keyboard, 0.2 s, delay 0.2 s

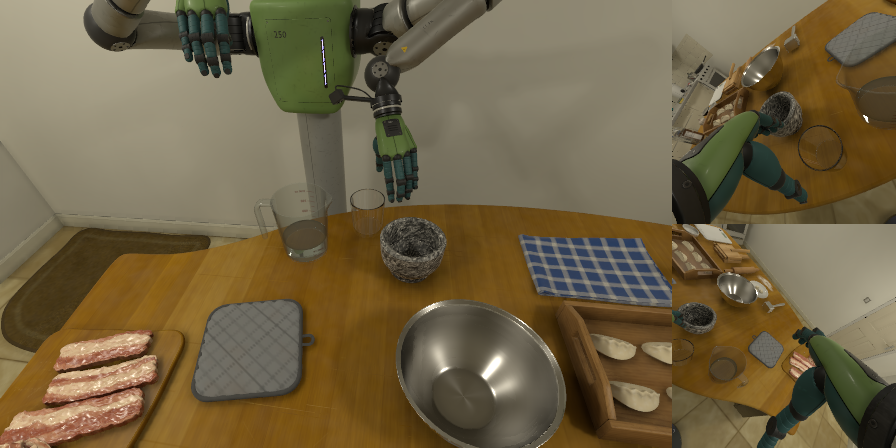R -198 181 643, 0 100 0, 18 0 -98, 96, tips 15 -36 106, 21 130 107, 4 131 108, -13 131 105, -30 124 85. L 82 453 653, 0 100 0, -17 0 98, 96, tips 15 12 123, 21 -106 124, 4 -106 125, -13 -107 122, -28 -104 102. Camera 587, -4 66 75, 100 7 0

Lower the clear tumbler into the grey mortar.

L> a3
